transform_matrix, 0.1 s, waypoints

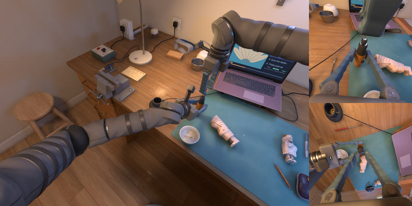R 591 -177 197, 0 0 -100, 74 -67 0, 31. L 589 -177 86, 62 -62 -49, -71 -71 0, 31. Camera 97 6 663, 64 5 -76, 8 -100 0
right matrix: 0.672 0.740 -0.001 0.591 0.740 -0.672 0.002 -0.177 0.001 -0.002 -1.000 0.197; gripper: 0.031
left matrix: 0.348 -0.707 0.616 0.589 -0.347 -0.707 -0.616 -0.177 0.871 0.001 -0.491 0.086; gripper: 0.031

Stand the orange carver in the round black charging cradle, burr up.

right matrix: 0.664 0.748 -0.004 0.578 0.748 -0.664 0.001 -0.182 -0.002 -0.004 -1.000 0.260; gripper: 0.044
left matrix: 0.352 -0.707 0.613 0.591 -0.349 -0.707 -0.615 -0.169 0.868 0.003 -0.496 0.106; gripper: 0.000
